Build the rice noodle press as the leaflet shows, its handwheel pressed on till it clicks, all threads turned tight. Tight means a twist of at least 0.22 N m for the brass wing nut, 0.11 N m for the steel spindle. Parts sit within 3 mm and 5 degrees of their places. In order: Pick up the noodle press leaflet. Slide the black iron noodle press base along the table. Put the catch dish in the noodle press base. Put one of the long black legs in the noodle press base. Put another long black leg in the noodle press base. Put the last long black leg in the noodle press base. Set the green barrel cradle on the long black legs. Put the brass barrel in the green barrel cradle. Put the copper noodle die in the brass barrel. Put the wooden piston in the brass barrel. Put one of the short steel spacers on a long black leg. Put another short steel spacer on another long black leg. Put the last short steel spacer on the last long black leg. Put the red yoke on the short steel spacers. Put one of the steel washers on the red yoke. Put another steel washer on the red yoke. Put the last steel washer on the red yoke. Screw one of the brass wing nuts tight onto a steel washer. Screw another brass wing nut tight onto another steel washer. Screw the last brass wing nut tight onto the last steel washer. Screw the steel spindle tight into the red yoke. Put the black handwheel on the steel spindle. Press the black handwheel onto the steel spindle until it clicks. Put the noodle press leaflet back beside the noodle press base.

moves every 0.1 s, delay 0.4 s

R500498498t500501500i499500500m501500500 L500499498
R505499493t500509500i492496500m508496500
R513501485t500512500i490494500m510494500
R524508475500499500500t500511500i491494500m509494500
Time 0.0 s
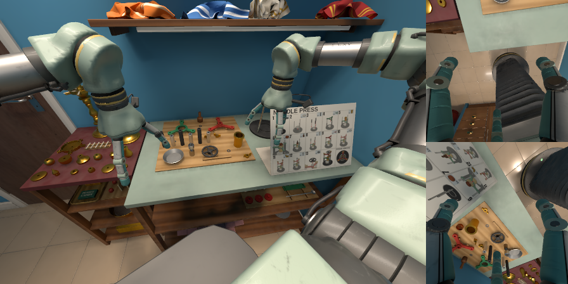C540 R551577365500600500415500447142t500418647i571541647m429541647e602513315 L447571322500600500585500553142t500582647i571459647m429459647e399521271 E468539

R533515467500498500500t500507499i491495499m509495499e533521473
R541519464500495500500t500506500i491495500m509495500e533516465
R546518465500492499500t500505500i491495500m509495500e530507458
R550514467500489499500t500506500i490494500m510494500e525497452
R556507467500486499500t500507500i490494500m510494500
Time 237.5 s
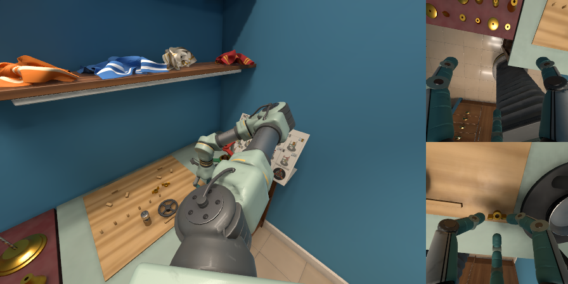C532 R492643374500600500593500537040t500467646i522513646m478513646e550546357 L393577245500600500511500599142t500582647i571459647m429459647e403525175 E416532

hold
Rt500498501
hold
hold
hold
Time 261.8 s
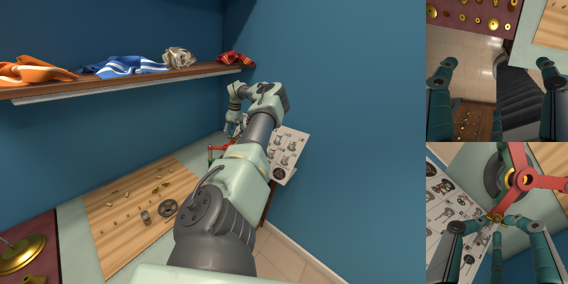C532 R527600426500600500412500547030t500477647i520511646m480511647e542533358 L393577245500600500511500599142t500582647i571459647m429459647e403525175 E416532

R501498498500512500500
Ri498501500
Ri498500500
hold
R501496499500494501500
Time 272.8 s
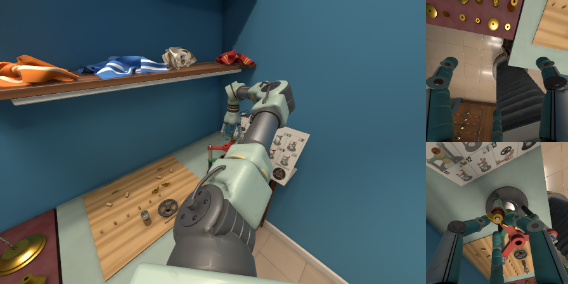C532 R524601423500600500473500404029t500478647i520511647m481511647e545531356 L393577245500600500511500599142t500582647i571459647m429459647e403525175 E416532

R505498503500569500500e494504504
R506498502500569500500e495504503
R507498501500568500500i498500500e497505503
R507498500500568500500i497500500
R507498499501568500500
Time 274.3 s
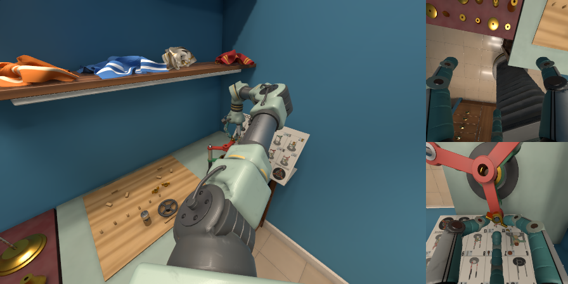C532 R529601426500600500477500597029t500477646i519511647m481511647e544533357 L393577245500600500511500599142t500582647i571459647m429459647e403525175 E416532

R499490500501481500500e497500502
R498485501500464500500e494498502
R497483501500447500500i500500501
R495486501500436500500t500499500i501500501
R494491500500430500500
R494495499500428500500
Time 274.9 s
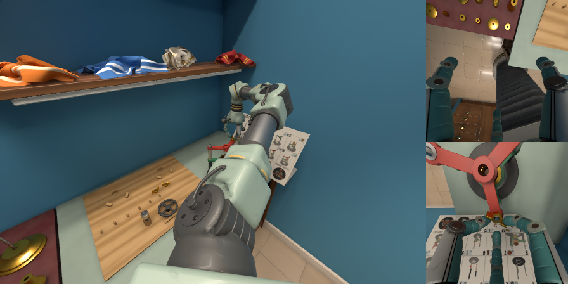C532 R528600426500600500474500596028t500478647i519511646m481511647e544533357 L393577245500600500511500599142t500582647i571459647m429459647e403525175 E416532

R494498497500428500500
R495498496500428500500e499501501
R495498494500428500500e501501500
R496498493500428500500e501500500
R498499492500428500500e502499499
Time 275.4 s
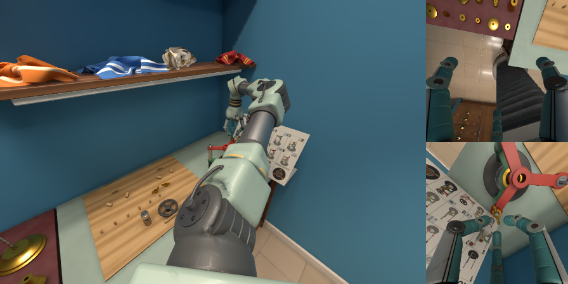C532 R527595426500600500414500550029t500478647i519511647m481511647e542531357 L393577245500600500511500599142t500582647i571459647m429459647e403525175 E416532

R499498492500428500500e502498498
R501498492500428500500e503499499
R502498492500428500500
R503499492500428500500
R504499493500433500500
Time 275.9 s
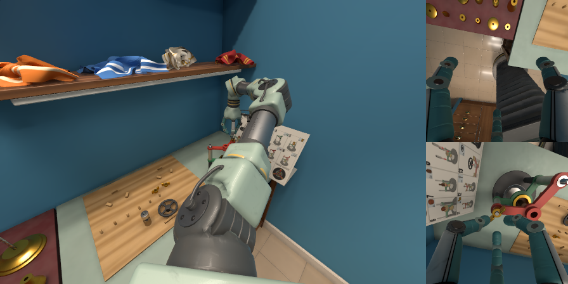C532 R524595425500600500419500441029t500477647i519511647m481511647e543530357 L393577245500600500511500599142t500582647i571459647m429459647e403525175 E416532

R504499495500446500500
R503501496500463500500
R502509497500480500500
R501514498
R501512499
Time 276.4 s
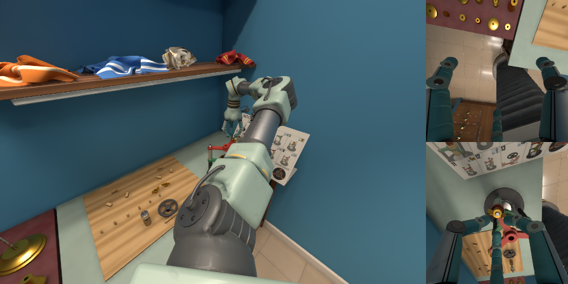C532 R524595422500600500510500400029t500477647i519511647m481511647e545528355 L393577245500600500511500599142t500582647i571459647m429459647e403525175 E416532

hold
hold
hold
R500500499500508500500e499506503
R500503499500518500500
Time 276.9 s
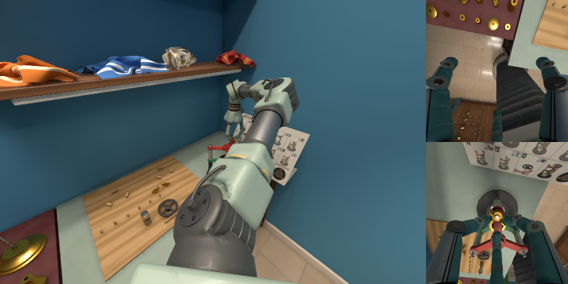C532 R525599421500600500542500409029t500477647i519511647m481511647e546529355 L393577245500600500511500599142t500582647i571459647m429459647e403525175 E416532

R498503501500534501500
R499502502500546500500
R498499503500547500500
R499499502500542500500
R499499502500537500500
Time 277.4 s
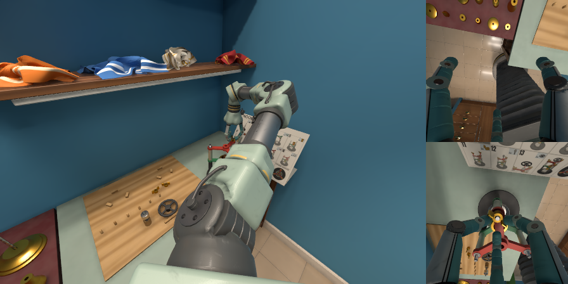C532 R525601422500600500531500405029t500477647i519511647m481511647e547531355 L393577245500600500511500599142t500582647i571459647m429459647e403525175 E416532

R500499502500535500500e496506503
R501499502500534500500
R501499502500534500500i497500499
R502498502500534500500
R502498502501534500500i497501499
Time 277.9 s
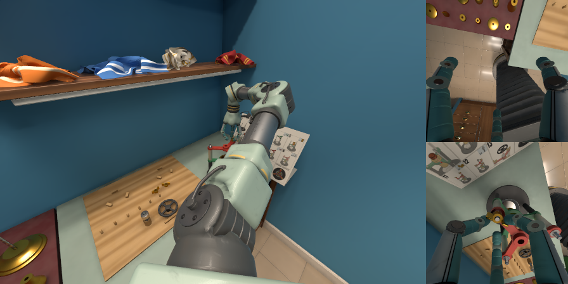C532 R524601423500600500470500405030t500477647i521511647m481511647e545531356 L393577245500600500511500599142t500582647i571459647m429459647e403525175 E416532

R502498502501534500500i496501499
R502499501501534500500
R502499501500534500500
R503499501500534500500i494501499
R503499501500534500500
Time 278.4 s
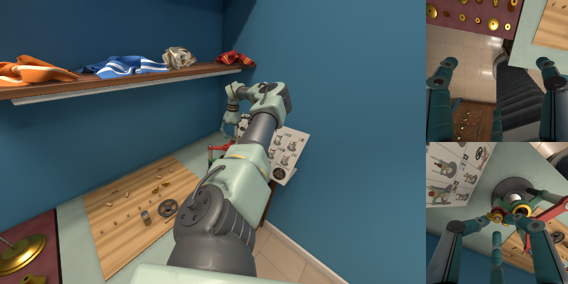C532 R524601424500600500432500427030t500477647i522511647m481511647e544532357 L393577245500600500511500599142t500582647i571459647m429459647e403525175 E416532

R503498500500534500500i493501499e498506503
R503498499500527500500
R502499499500520501500i492501498
R502499498500515501500i491501498
R501499498501513500500
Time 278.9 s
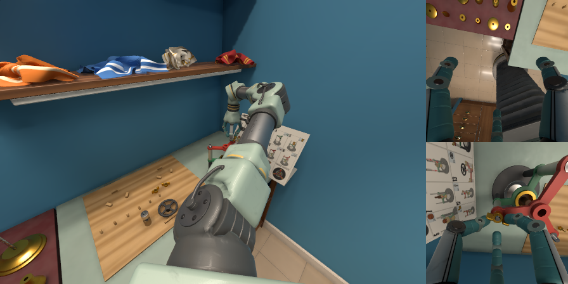C532 R525601426500600500404500472030t500478646i522511647m481511647e543532358 L393577245500600500511500599142t500582647i571459647m429459647e403525175 E416532

R501498498501512500500i490502498
R501499498500512500500i490502497
R501499498500512500500i489502497
R501499498500512500500
R500498498500498500500i488502497
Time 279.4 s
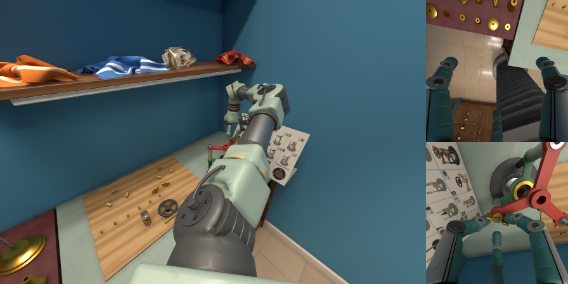C532 R525601426500600500400500499030t500478646i522511647m481511647e543534358 L393577245500600500511500599142t500582647i571459647m429459647e403525175 E416532

R500498498i487502497
Ri487502496
Ri487502496
hold
R500498499501497500500t500499501
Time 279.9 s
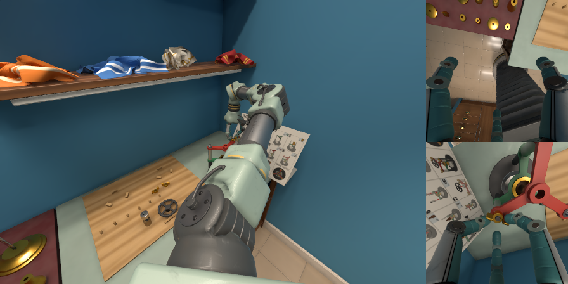C532 R525601426500600500400500508030t500478646i522511647m481511647e543534358 L393577245500600500511500599142t500582647i571459647m429459647e403525175 E416532

R499498498501480500500i487502496
R498495497500465500500t500494500i491504496m496503500
R498485497500468500500t500492500i493505496m495503500
R497474497t500494500i497504497
R491469493t500499500i499503499
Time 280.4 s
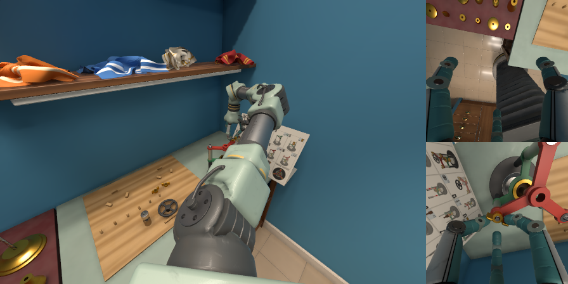C532 R525601426500600500400500502030t500477647i521511647m481511647e542534358 L393577245500600500511500599142t500582647i571459647m429459647e403525175 E416532

R482473485500498501500i506499502
R466483474500497501500i509498503e505488493
R451493467500495501500e504493495
R437507465500493500500e497501502
R430518470500491500500i502499501e486508511
